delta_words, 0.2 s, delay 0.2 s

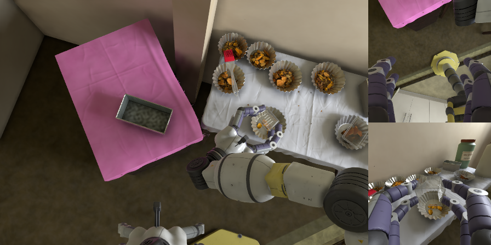R 319 1171 234, 75 28 60, 62 0 -78, 65, tips 29 -43 234, 29 47 234, -29 48 234, -29 -47 234. L -61 978 -160, 0 100 0, 100 0 -1, 202, tips 29 117 235, 29 -117 235, -29 -117 235, -29 117 235. Camera 2039, 1 98 19, 100 -1 0

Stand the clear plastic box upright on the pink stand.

R left 59 up 12 near 12 tipnear 10 cw 6 tipleft 14 close 15t500504499i500494499m500488498r500510498 L right 0
